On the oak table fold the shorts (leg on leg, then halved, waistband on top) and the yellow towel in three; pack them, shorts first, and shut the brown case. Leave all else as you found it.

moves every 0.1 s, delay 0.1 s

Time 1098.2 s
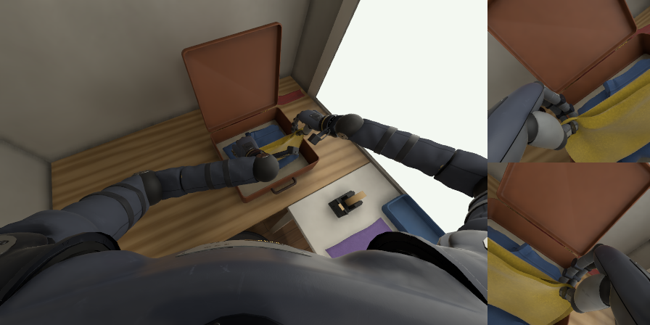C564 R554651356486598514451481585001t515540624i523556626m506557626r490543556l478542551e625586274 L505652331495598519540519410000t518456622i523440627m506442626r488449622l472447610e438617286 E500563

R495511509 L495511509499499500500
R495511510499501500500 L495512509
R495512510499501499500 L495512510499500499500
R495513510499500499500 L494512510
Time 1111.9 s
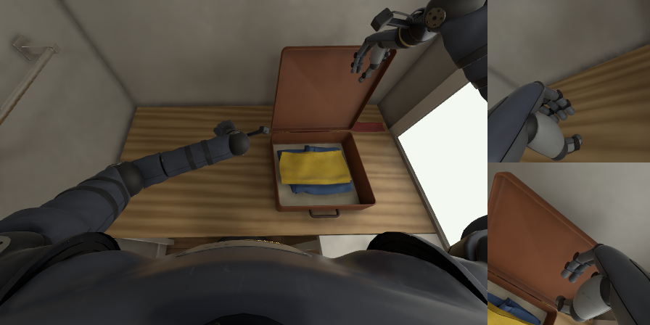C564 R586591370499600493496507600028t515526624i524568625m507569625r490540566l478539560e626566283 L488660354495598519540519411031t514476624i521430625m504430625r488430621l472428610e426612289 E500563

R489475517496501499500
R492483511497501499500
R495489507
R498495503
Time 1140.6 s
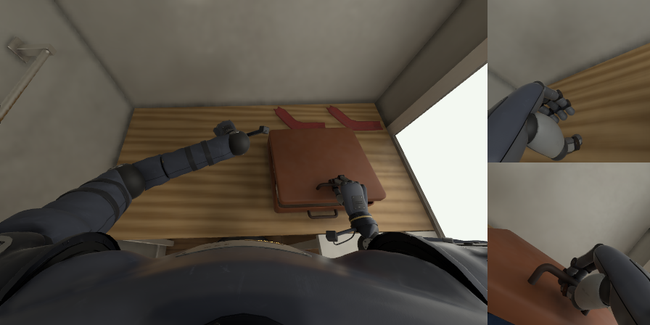C564 R581658303496576565497435576000t516546622i524554625m505549623r490543556l478542551e636579240 L487660354495598518541519411031t514476624i521430625m504430625r488430621l472428610e426613288 E500563

R500505498502500499500
R500504498502500500500
R500505498502500500500e498505504
R500505498
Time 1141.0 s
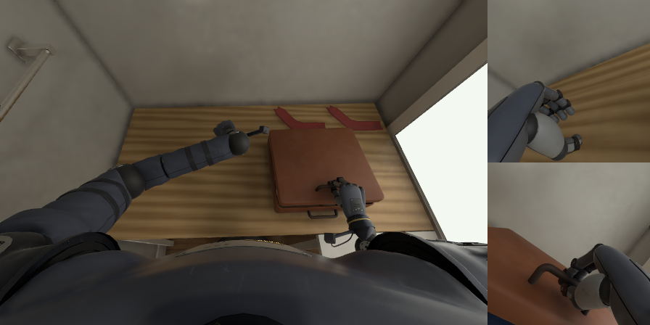C564 R581660303496575566497433575000t516546622i524554626m505549623r490543556l478542551e636582240 L487660354495598518541519411031t514476624i521430625m504430625r488430621l472428610e426613288 E500563

R500505498502501499500
R500505498502501499500
R500505498502500500500
R500505498502500500500
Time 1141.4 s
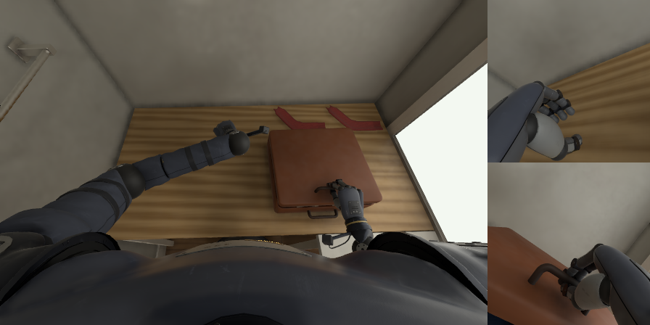C564 R581663302497573568497432573000t516546622i524554626m505549623r490543556l478542551e635584241 L487660354495598518541519411031t514476624i521430625m504430625r488430621l472428610e427613288 E500563

R500504498
R500504498501500500500
R500503498501500500500
R500503498502500500500
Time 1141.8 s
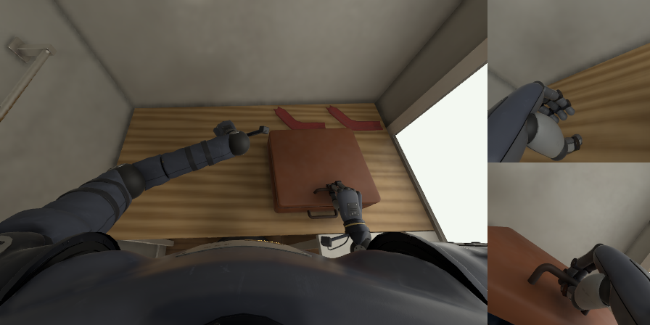C564 R581665302496571570497430571000t516546622i524554626m505549623r490543556l478542551e634587241 L487660354495598518541519411031t514476624i521430625m504430625r488430621l472428610e427613288 E500563

R500503498
R500503498501500500500
hold
R500500499
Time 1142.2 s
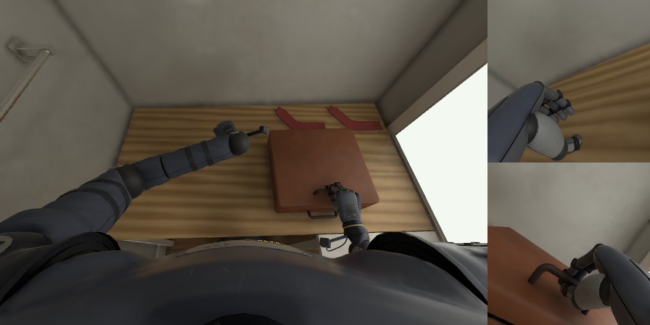C564 R581666301496570571497429570000t516546622i524554626m505549623r490543556l478542551e633588240 L487660354495598518541519411031t514476624i521430625m504430625r488430621l472428610e427613288 E500563

hold
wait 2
R500500499i499493497
R500501499
R500501499
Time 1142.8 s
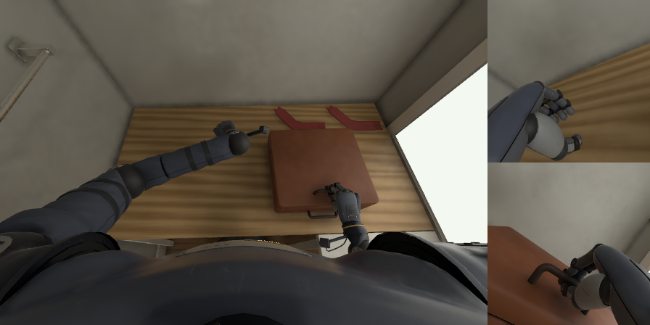C564 R582667302497570571497429570000t516547622i524554625m505549623r490543556l478542551e633589241 L487660354495598518541519411031t514476624i521430625m504430625r488430621l472428610e427613288 E500563

R500501499i498494498
R499501499
R499502500t502515493i498492497
hold
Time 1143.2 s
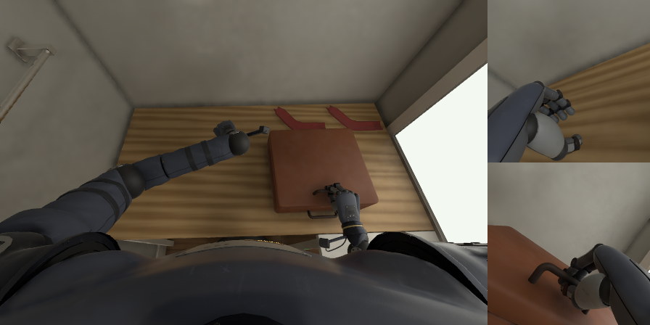C564 R581668302497570571497429570000t516548622i524555626m505549623r490543556l478542551e632589241 L487660354495598518541519411031t514476624i521430625m504430625r488430621l472428610e427613288 E500563

R500501499
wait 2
R500499499t501511495i498493498m500496498
R500499500501500499500t500504498i499497499m500498499
R500498500t500499500i500501500m500501500
R499497500t500498500i500502500m500502500
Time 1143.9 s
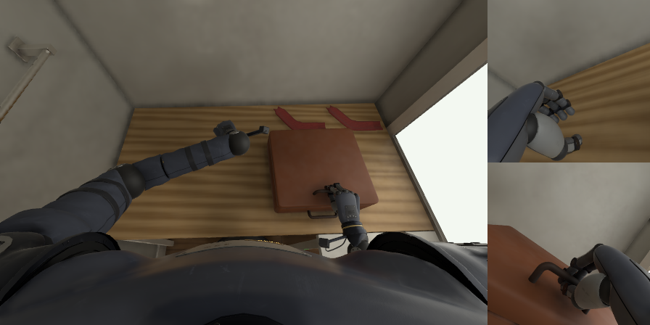C564 R582667302497570572497428570000t517547622i525556626m506550623r490543556l478542551e632589241 L487660354495598518541519411031t514476624i521430625m504430625r488430621l472428610e427614288 E500563

R500496500t500497500i500503500m500503500
R500496500t499494501i500505500m500507501r500499501l500499501
R500496500t498487502i500507500m500511502r500499502l501498503
R500496499t498485502i499506500m500510502r500498506l501498505
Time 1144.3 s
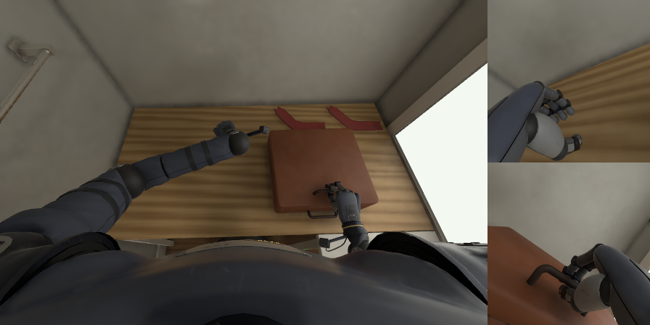C564 R582666302497570572497428569005t516539623i525561626m506557624r490542557l478540552e633588241 L487660354495598518541519411031t514476624i521430625m504430625r488430621l472428610e427613288 E500563

R500496498t499489501m501507501r500499504l500499504
R500496497t500495501r500497504
R500495495t500499500r500498504l500500502
R500493493t500499500i500501500m500502501 Lt501504500i500497500m500497500r500497500l500496500
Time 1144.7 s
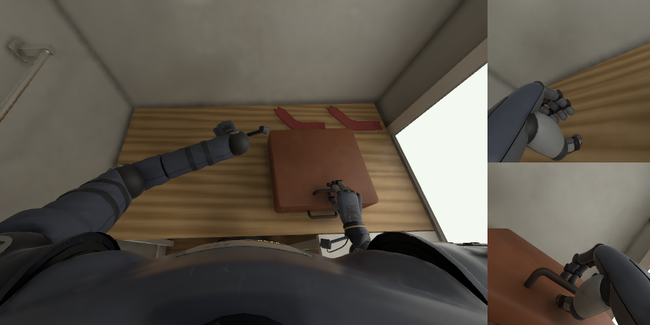C564 R582664300497570572497428569021t515528625i524565626m506564625r490539563l478539556e634587240 L487660354495598518541519411031t514476624i521430625m504430625r488430621l472428610e427613288 E500563

R500491491l501500502
R500490489t500497500i500503500m500504500r500501501 Lt500504500i500497500m500497500r500496500l500496500
R500489488t500496500i500504500m500505500r500501501l500500502 Lt500505500i500496500m500496500r500496500l500496500
R500488488t500497500m500503500r500501501 Li500496500m500496500r500496500
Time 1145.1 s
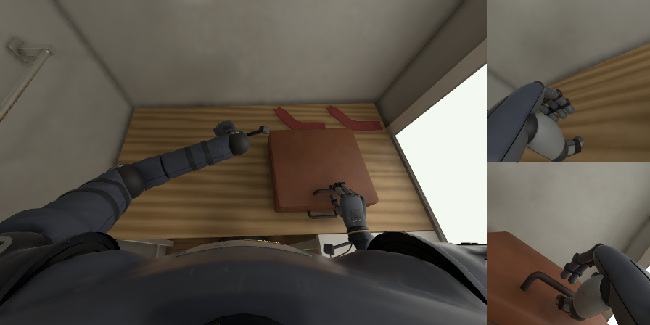C564 R582660296497570572497428569027t515526625i524568626m506568625r490540565l479539559e635583239 L487660354495598518541519411040t515481624i521426625m504426625r488425621l472423610e427613288 E500563

R501487489t500493500i500507500m500506500l500500501 Lt500506500i500494500m500494500r500495500l501495499
R500486490t500497500i500503500m500502500 Lt500503500i500497500m500497500
R500485493499500500500t500490500i500509500m500509500 Lt500506500i500494500m500494500r500494500l500495500
R499485496498500500500t500497500i500502500m500503500 Lt500503500i500497500m500497500r500497500
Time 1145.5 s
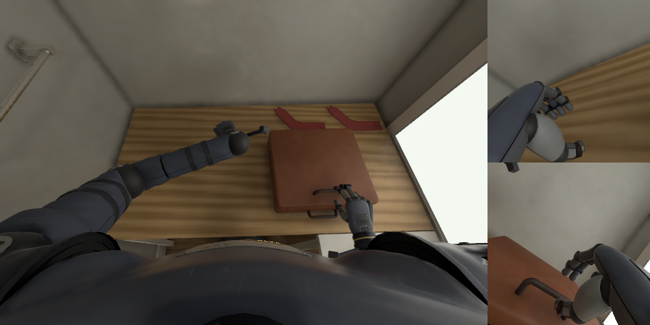C564 R582654292497570571497429570039t515520625i524574626m506574626r490540566l478539560e637578238 L487660354495598518541519411051t515486624i521420625m504420625r488419621l473417609e427613288 E500563

R500484498497500500500t500490500i500509500m500510500 Lt500507500i500493500m500493500r500494500l501497501
R500483500497500500500t500498500i500502500m500502500 Lt500503500i500497500m500497500r500497500l500497500
R500482500496500500500t500491500i500510500m500509500 Lt500507500i500493500m500493500r500493500l500494499
R499481501496500500500t500498500i500502500m500502500 Lt500503500i500497500m500497500r500497500l500496499
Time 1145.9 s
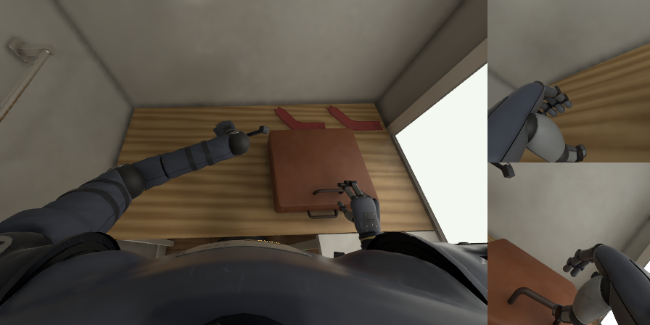C564 R582647291497574568497432573054t515513625i524581626m507581626r490540566l478539560e639571238 L487660354495598518541519411063t515492624i521414625m504414625r488414621l472412609e427613288 E500563

R500482501496500500500t500490500i500510500m500510500 Lt500507500i500493500m500493500r500493500l500494498
R500482501496500499500t500496500i500503500m500503500 Lt500504500i500497500m501497500r500497500l500497499
R500483501496500499500t500489500i500510500m500510500 Lt500508500i500493500m501493500r500493500l500494498
R499483501496500500500t500495500i500504500m500505500 Lt500504500i500497500m500497500r500497500l500497499
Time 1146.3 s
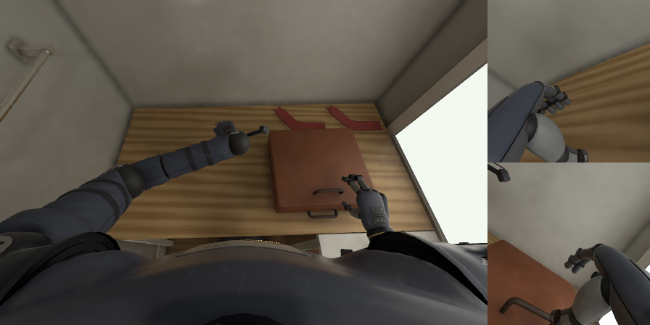C564 R582640292498578563496437578071t515504625i524590626m507589626r490540566l478539560e641562238 L487660354495598518541519411077t515499624i521407625m504407625r488407622l472406607e427614288 E500563

R499485501497500500500t500488499i500512499m500512499 Lt500507500i500493500m500493500r500493500l500495497
R500487501498500500500t500494499i500506499m500506499 Lt500504500i500496500m500496500
R500489501498500500500t500490499i500510499m500510500 Lt500507499i500495500m500493500r500493500l500494497
R500491501498500500500t500496500i500503500m500504500 Lt500504500i500496500
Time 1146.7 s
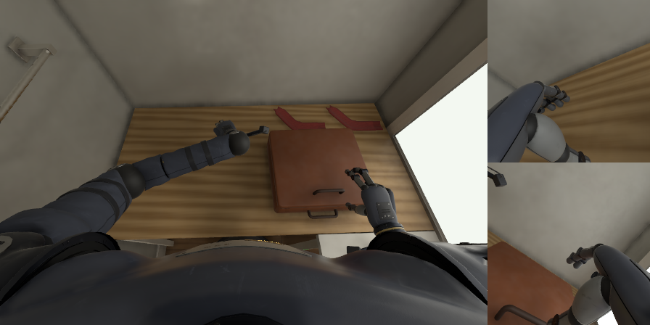C564 R582634292498580560496440580093t515493624i524601625m507601625r490540566l478539560e641555238 L487660354495598518541519411091t515506624i521400625m504401625r488400622l473403606e427613288 E500563

R500494500t500495499i500505499m500506500 Lt500506499i500494499m500493500r500494500l499493496
R500496500
Lr500497500
hold
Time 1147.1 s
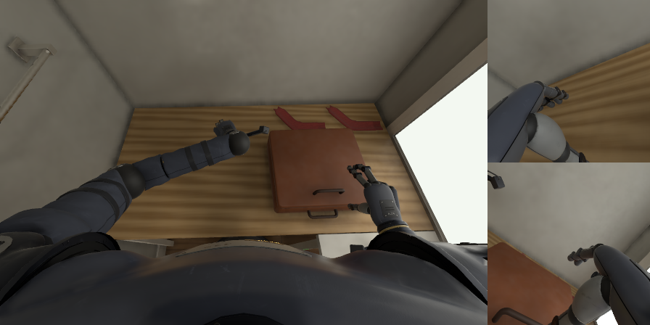C564 R582632292498581559496441581096t515488623i524606624m507606625r490540566l478539560e641552238 L487660354495598518541519411096t515512623i521395624m504394626r487393622l473399604e427613288 E500563

hold
hold
hold
hold
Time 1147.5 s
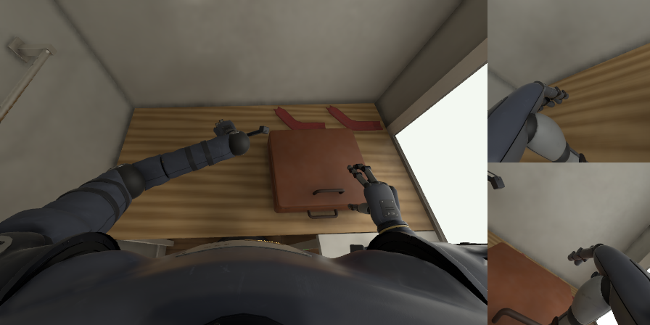C564 R582632292498581559496441581096t515488623i524606624m507606625r490540566l478539560e641552238 L487660354495598518541519411096t515512623i521395624m504394626r487393622l473399604e427613288 E500563

hold
hold
hold
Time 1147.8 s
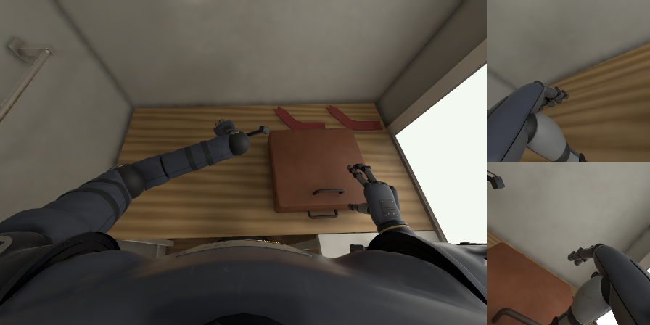C564 R582632292498581559496441581096t515488623i524606624m507606625r490540566l478539560e641552238 L487660354495598518541519411096t515512623i521395624m504394626r487393622l473399604e427613288 E500563

hold
hold
hold
hold
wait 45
done
